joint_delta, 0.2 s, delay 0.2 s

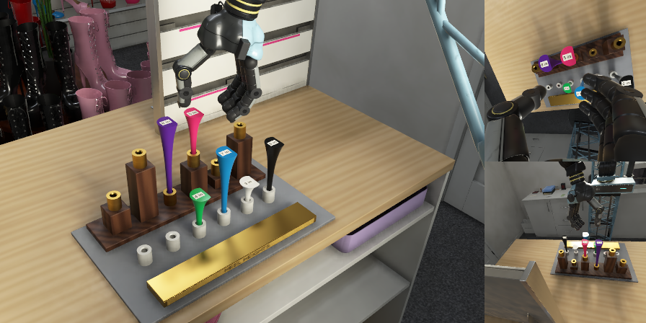R joints -3 35 -17 94 34 51 69, 796 -46 286, 15 25 -96, -18 -94 -28, 65, tips 0 -48 176, 30 40 179, 0 41 178, -30 40 178. Torso joints 666. Camera 34 353 736, 70 -44 -57, -51 -86 3

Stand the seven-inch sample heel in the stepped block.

R500466527551432424318493t500506500i500500499m500499500r500500499
